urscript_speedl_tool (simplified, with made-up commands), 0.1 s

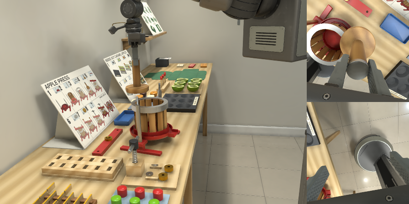R 459 67 1428, 0 100 0, 98 0 -18, 110. L -83 192 1208, 0 100 1, -11 -1 99, 33. Base. Camera 511, -1 29 96, 100 5 0

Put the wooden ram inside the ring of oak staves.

right: speedl(in_tool([0.000, 0.000, 0.000, 0.00, 0.00, 0.00]), a=5)
right: rq_move(0)
left: speedl(in_tool([-0.094, -0.206, -0.018, 0.00, 0.00, 0.00]), a=5)
left: rq_move(255)
set_base([0.000, 0.000, 0.00])
